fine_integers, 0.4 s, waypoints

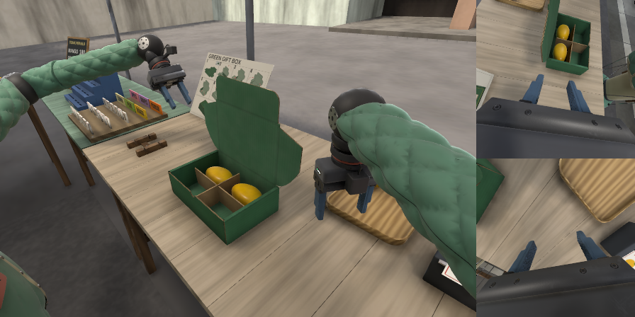R 709 -297 120, 2 -1 -100, 84 -54 3, 80. L 681 270 217, 0 -70 -71, -100 1 0, 46. Base. Camera 298 -484 513, 53 66 -53, 76 -65 -5
70854,-29690,12020,27389,14982,263,7983,68123,26977,21663,17558,-17686,7237,4634,0,0,0

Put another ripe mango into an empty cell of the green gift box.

85991,-27378,11463,28889,11932,209,7983,68115,27046,21638,17551,-17683,7247,4634,1,1,-1
